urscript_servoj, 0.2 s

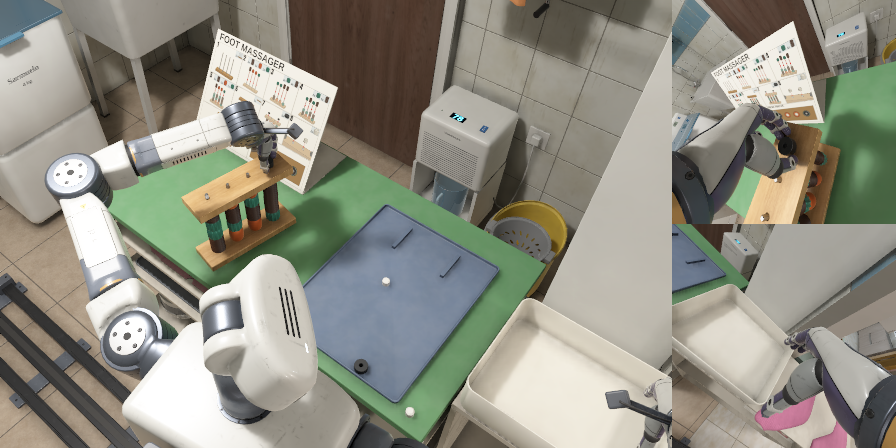R joints -33 69 76 117 86 -97 7, 354 -518 272, 0 0 -100, 100 0 0, 96, tips 15 -12 123, 21 106 124, 4 106 125, -13 107 122, -28 104 102. L joints 107 60 -99 98 67 -77 64, 617 352 218, 0 -1 -100, -92 -39 0, 33, tips 16 -23 125, 24 -71 126, 6 -71 126, -10 -39 65, -22 -39 59. Torso joints 672. Base. Camera -203 -269 1186, 57 31 -76, 48 -88 0
servoj([-0.5746, 1.2120, 1.3200, 2.0358, 1.4974, -1.6955, 0.1166]) # right
rq_move(0) # right
set_thumb([0.015, -0.012, 0.123]) # right
set_index([0.021, 0.106, 0.124]) # right
set_middle([0.004, 0.106, 0.125]) # right
set_ring([-0.013, 0.107, 0.122]) # right
set_little([-0.028, 0.104, 0.102]) # right
servoj([1.8673, 1.0385, -1.7294, 1.7126, 1.1635, -1.3384, 1.1200]) # left
rq_move(166) # left
set_thumb([0.016, -0.023, 0.125]) # left
set_index([0.024, -0.071, 0.126]) # left
set_middle([0.006, -0.071, 0.126]) # left
set_ring([-0.010, -0.039, 0.065]) # left
set_little([-0.022, -0.039, 0.059]) # left
set_torso([0.672])
set_base([0.000, 0.000, 0.0000])

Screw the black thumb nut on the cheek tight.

servoj([-0.5748, 1.2117, 1.3191, 2.0347, 1.4973, -1.6942, 0.1156]) # right
servoj([1.8727, 0.8846, -1.7609, 1.6268, 1.1187, -1.6498, 1.6135]) # left
set_index([0.024, -0.070, 0.125]) # left
set_ring([-0.010, -0.040, 0.066]) # left
set_little([-0.021, -0.039, 0.059]) # left
